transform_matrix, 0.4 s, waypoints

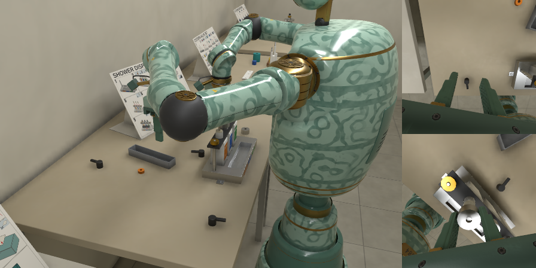R 342 40 201, 0 1 -100, 96 -27 0, 35. L 350 338 270, 0 0 -100, 1 -100 0, 39. Base. Camera -217 1070 730, 47 -76 -45, -85 -52 0
right matrix: 0.271 0.963 0.004 0.342 0.963 -0.271 0.008 0.040 0.009 0.002 -1.000 0.201; gripper: 0.035
left matrix: 1.000 0.009 -0.003 0.350 0.009 -1.000 -0.001 0.338 -0.003 0.001 -1.000 0.270; gripper: 0.039
base: 0.000 0.000 0.000

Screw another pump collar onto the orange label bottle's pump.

right matrix: 0.271 0.963 0.005 0.342 0.963 -0.271 0.008 0.040 0.009 0.002 -1.000 0.191; gripper: 0.025
left matrix: 1.000 0.009 -0.003 0.350 0.009 -1.000 0.000 0.338 -0.003 0.000 -1.000 0.270
